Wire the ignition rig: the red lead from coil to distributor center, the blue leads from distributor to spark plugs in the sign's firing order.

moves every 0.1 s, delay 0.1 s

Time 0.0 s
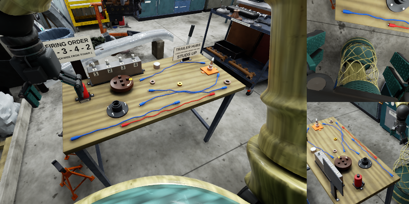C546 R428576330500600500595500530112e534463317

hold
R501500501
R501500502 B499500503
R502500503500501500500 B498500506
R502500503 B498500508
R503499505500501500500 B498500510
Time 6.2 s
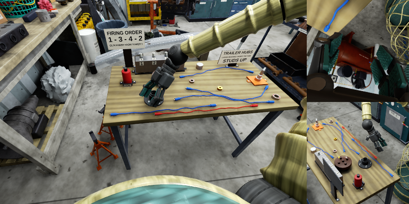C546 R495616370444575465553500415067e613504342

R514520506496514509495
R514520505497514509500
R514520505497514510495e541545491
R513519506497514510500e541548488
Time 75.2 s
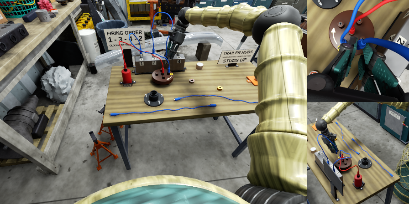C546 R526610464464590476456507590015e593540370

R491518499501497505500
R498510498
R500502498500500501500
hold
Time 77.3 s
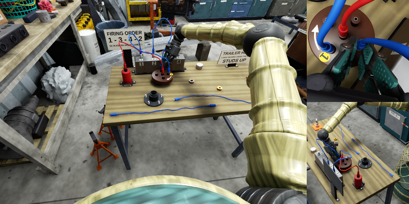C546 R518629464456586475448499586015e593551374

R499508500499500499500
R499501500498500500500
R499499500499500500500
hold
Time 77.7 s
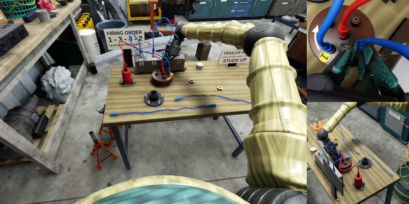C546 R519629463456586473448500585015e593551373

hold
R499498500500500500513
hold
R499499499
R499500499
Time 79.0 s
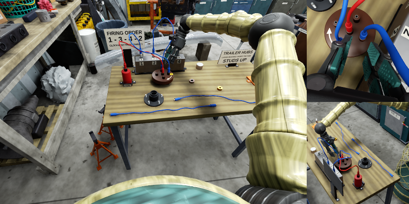C546 R527617465460588474469514594033e594543370

R514494493493515490504
R514494492493515490500e504491496
R513496491492515491500e504493496
R514496491491515492500
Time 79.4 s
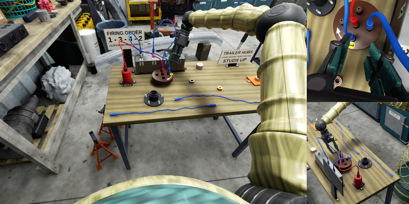C546 R533615462467591474495526596037e596537368

R513496491491515493503
R513496491490515493500
R514496490490514493500
R513497490489514494500
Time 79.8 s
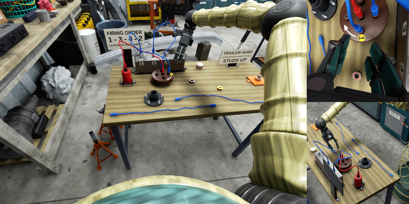C546 R540613458470590468520539590040e597534367

R513498490489515495504
R513498490489515496500
R512498488489515496500
R510498487490516496500
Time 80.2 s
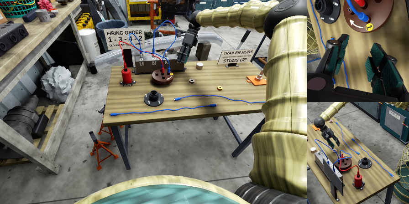C546 R545613454469587461540549578044e599533365

R509498487490516496503
R509499486490516497500
R508500486491516497500
R507500485491516496500
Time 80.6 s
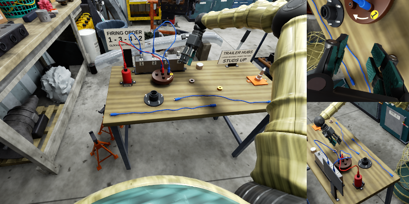C546 R549612449464582456559557557047e604531363

R505500484491517496500e517496490
R503501483492517496500e519496488
R502502483492517496503
R500503483492516495500
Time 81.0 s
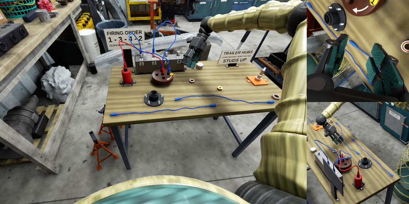C546 R552613442457578455574559532047e611529358

R498503483492516495500
R497503483491516494500
R497504482491516494500
R495504483491516494500
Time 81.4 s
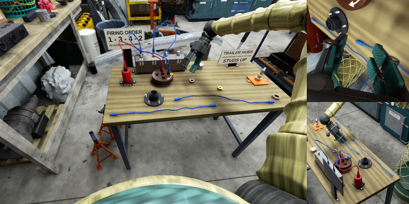C546 R552614434451576457584554501050e616525353

R494505483491516494500
R493505483490515494500
R492505483489514494500
R492505484489515495500
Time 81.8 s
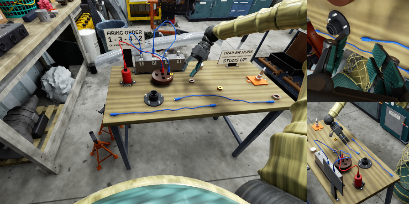C546 R550617426448575458585545474050e618521350

R492505484489515496500e505495494
R492505484489515496500e505497495
R493506484489515497500e504496495
R491506484489515498500e505497495
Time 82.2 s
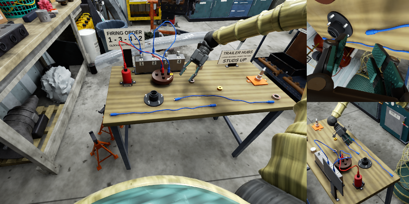C546 R546619420443571458579532448050e619518348

R492506484489515499500
R492506485488515500500
R492507485488515500500
R491508486489515501500
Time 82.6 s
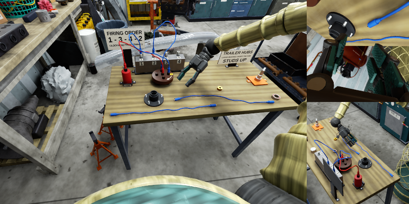C546 R543623413435565460565520427050e621518345

R491510486489516501500
R491513486489516501500
R491517489491513501500
R492520493493509500500
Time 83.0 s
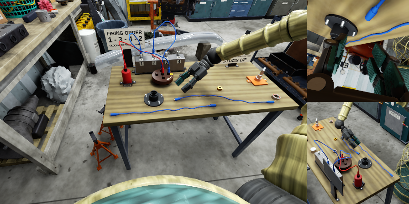C546 R540626408427559465548508413050e625519343

R494516496496506499500
R497508498
hold
hold
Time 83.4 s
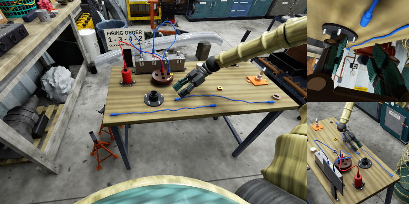C546 R537634405423556470536500407050e626522344

hold
R500506500500500500493
R500512501500501500484
R501518501
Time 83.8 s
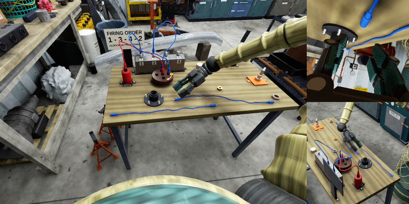C546 R537635405423556470536500407047e626522345

R501520501500501500500
R500518500500501500500
R500514499
R500509500
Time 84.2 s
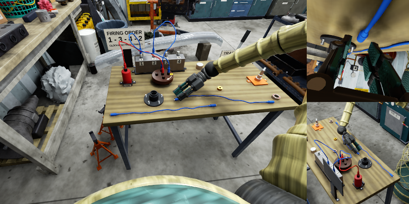C546 R537642405422556471535500406034e625527348

R499506500
hold
hold
R499501499500500500466
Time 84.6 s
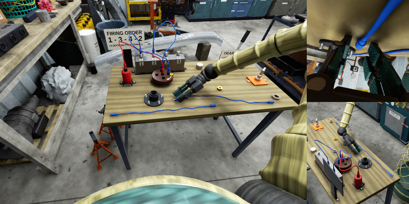C546 R537646406422556471535500406034e625529349

hold
hold
hold
hold
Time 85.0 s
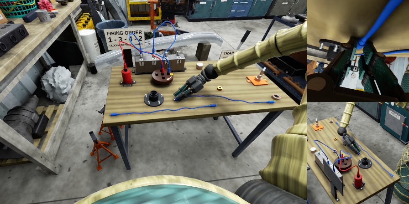C546 R537646406422556472535501406015e625529348

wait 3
R497492497501499498500e500494497
R492481495502497497500
R484468490505494496500
R477461485508491495500
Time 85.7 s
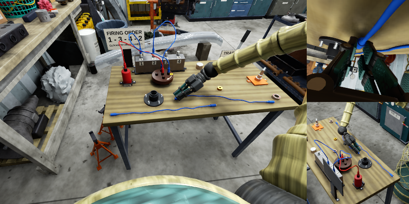C546 R536642404424558471536501407015e625526347

R472462481511489493500
R470466479512488493500
R470469480513488493500
R471470482513488494500
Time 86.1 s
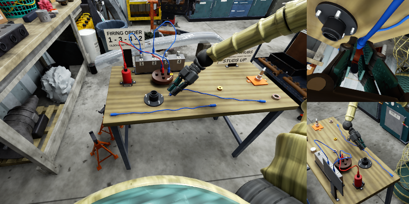C546 R525627397434569470550511414015e616507342

R474472484513488494500
R477475487513488494500e475467485
R481477491513488494500e476470485
R484478494513488494500e476472484
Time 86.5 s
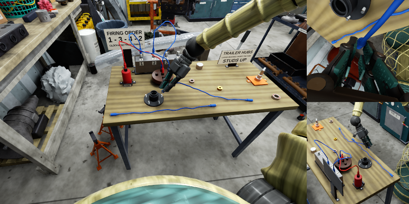C546 R514615390446580475566522428015e605491336

R486480497514488494500e477474484
R489482499514488494500
R492484503514489494500
R494486507514489494500
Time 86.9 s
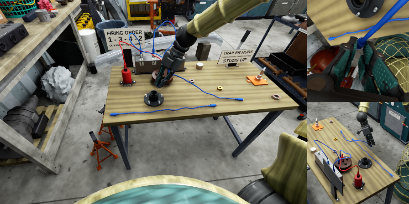C546 R508606388458589484580528447015e595479329

R497488512514489494500
R500491517514489494500
R503494523514489494500
R506496527514489494500
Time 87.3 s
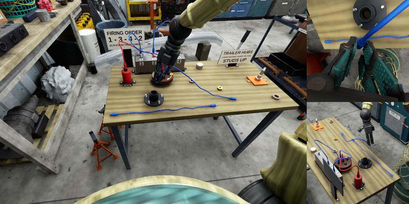C546 R506601392467594495589530465015e586472324

R509499531514489493500
R511501534515489493500
R511502534515489494500e489500504
R511502533515489494500e491501505
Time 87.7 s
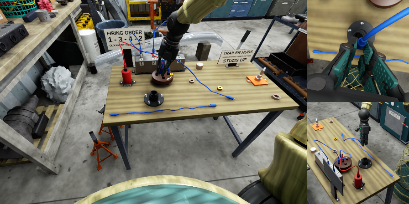C546 R510600407476596512596525489015e580470324

R511503532515489494500e490500505
R510504529514489495500e488500504
R509504527514488495500e487500504
R509505525515488495500e487500504
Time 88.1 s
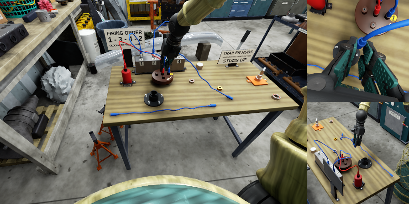C546 R515602421480594529598517510015e576471326

R508507523515488495500
R507511522514488495500
R504520520512489496500
R503528517510491498500
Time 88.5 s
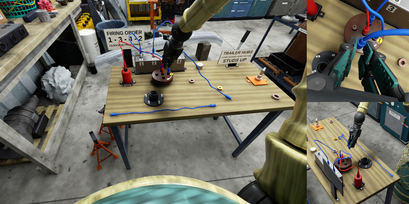C546 R518605431480587544595505531015e571472329

R501527510506495499500
R500520504503498499500
R499510500
hold
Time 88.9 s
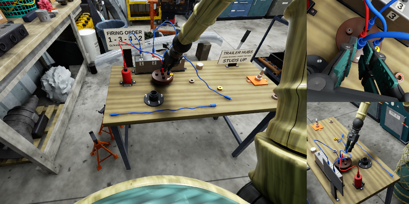C546 R519616436478583551592500540015e561476335

hold
hold
R500500500
hold
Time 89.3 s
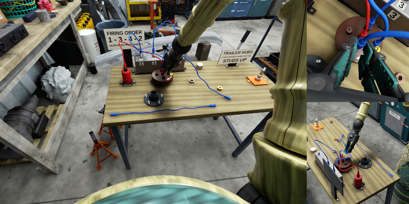C546 R519616436478583551592499540015e560476336

hold
hold
R499506499
R498512499
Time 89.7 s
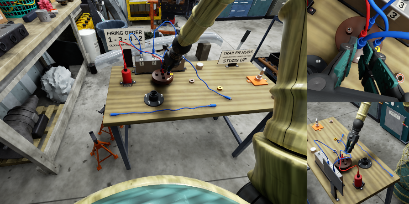C546 R519617436478583551592499540015e560476336

R498516499
R499517499
R500516498
R500514499
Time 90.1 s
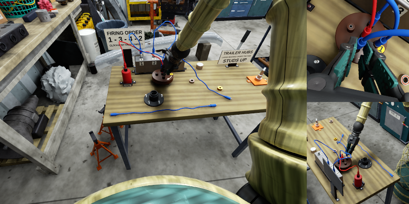C546 R518623436478583551592500540015e555479339

R499512500
R499512500
R500512499499500499500
R500517499496500498500
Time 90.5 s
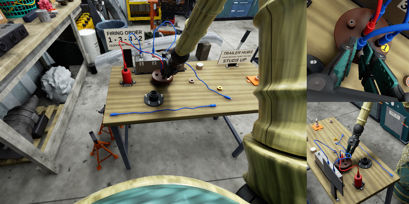C546 R518628436478582552592500540015e550481342

R500521500
R500523500494500498500
R500524500
R500516501
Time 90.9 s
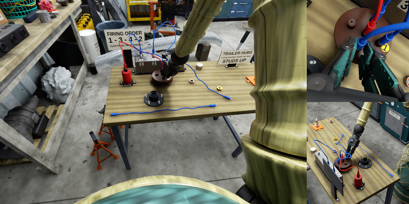C546 R518630437479583552592499539015e549482344

R500504500498500499500
R500497500500500500500
R500495500
hold
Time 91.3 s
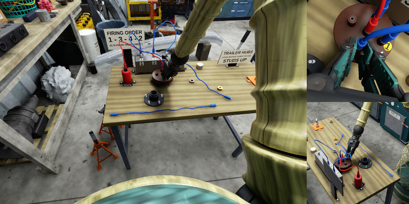C546 R519630436479583551592500539015e550482343

hold
hold
R499495500502500501513
hold
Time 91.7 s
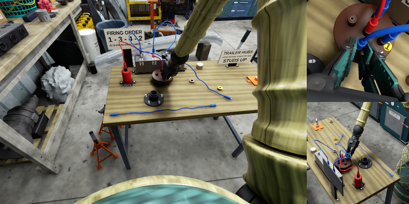C546 R518630436479584550592500540015e551482343

hold
hold
R501499498
R503491493499500499500
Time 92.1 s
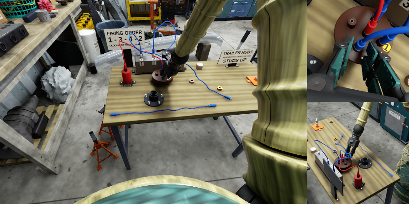C546 R518629436478583551592500540028e551481343

R507481487497499497505
R517475482493497495500
R527476481489496493505
R535484484486496491500e579507490
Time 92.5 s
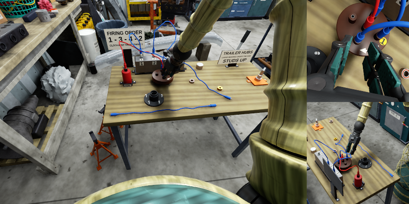C546 R522622431481586547591498541033e561477337

R537492487484495490504e569516496
R537497490484495490500e549517500
R538499491484495489504e532515503
R539500491484495488500e520512505
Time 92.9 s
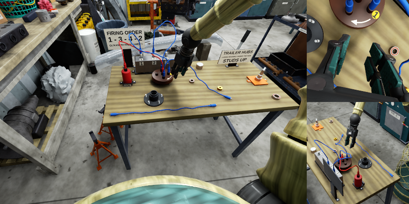C546 R537617425491596526587495548041e588481334

R539501492484495488503e511511507
R539502492485496488500e504510508
R539503492485496488500
R539503492485496488500
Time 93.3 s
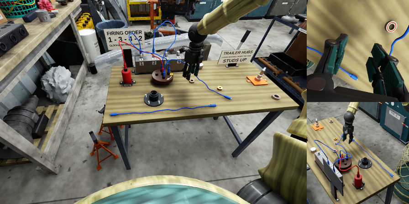C546 R555617421506600504582493556048e595486336

R539503492484496488503
R540504492484495488500
R539505492485495488500e491511515
R539505492485495488500e490512516
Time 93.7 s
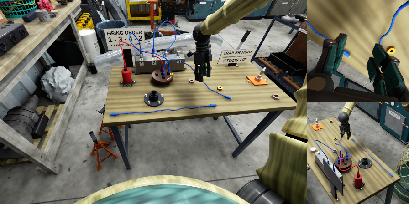C546 R572619418523596482577493563051e593489340

R539506492485495488500e488513517
R539506492485495487500e486514518
R540507492485495487500
R539508493485495487500
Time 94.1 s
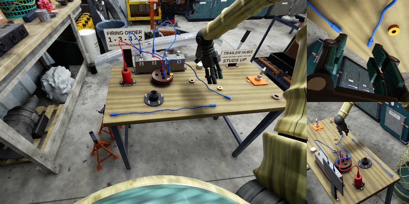C546 R589621414541584465571495570051e589494347

R538511492485495487500
R537516491486495487500e486523521
R533520491488495488500
R522522493492496492500
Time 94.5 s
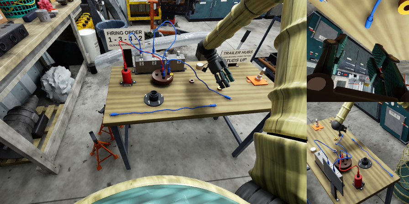C546 R605626411557566452565498576051e583502355

R510519495495498496500
R503510496
hold
hold
